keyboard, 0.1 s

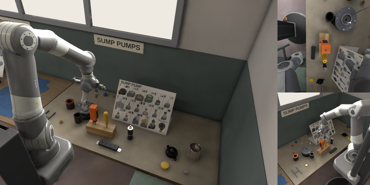R -256 752 925, 1 100 3, 29 -3 96, 106, tips 0 -70 176, 30 125 157, 0 59 178, -30 125 157. Base. Camera 1029, 3 59 81, 100 -4 0

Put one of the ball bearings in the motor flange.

> x18 thumb 0 2 0 middle 0 -4 -1 B 14 0 0.0
